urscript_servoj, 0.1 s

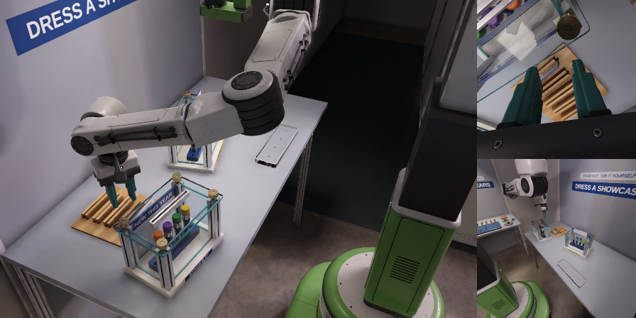R joints -104 83 106 89 -83 -74 44, 591 411 217, 0 0 -100, 52 85 0, 35. Torso joints 568. Base. Camera 37 965 906, 32 -72 -61, -91 -42 1
servoj([-1.8082, 1.4530, 1.8453, 1.5465, -1.4537, -1.2994, 0.7766])
rq_move(161)
set_torso([0.568])
set_base([0.000, 0.000, 0.0000])

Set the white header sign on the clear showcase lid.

servoj([-1.7744, 1.4531, 1.8706, 1.5822, -1.4425, -1.2746, 0.9639])
set_base([0.000, 0.000, 0.0001])
